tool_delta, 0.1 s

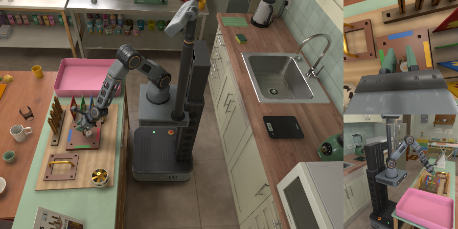R -439 1217 856, -68 73 -4, -6 0 100, 26. Base. Camera 1336, 6 78 62, 100 -7 0

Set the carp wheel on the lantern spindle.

R521500477 B500500500
